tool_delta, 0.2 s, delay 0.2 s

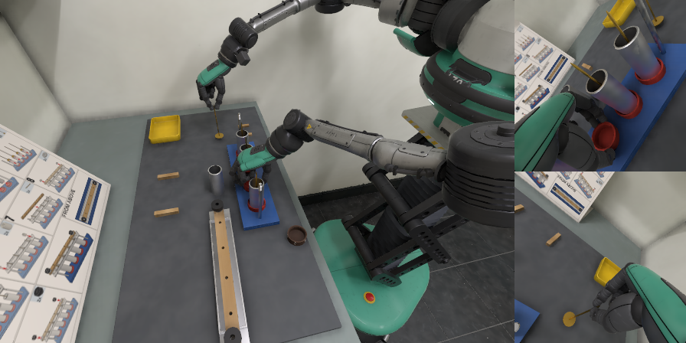R -138 414 698, -1 100 -1, -98 -1 -22, 0, tips 15 38 124, 17 53 126, 7 43 72, -10 40 64, -22 39 58. L -19 509 466, -6 99 -10, 98 5 -17, 38, tips 14 -19 125, 24 -71 126, 6 -72 125, -10 -42 61, -22 -40 55. Base. Camera 551, 0 71 70, 100 0 0

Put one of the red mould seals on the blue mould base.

R500500500t500502499i500498499m500500500r500500500l500500500 L500500500500500500501t500501500i500499500r500500500l500500500 B500500500
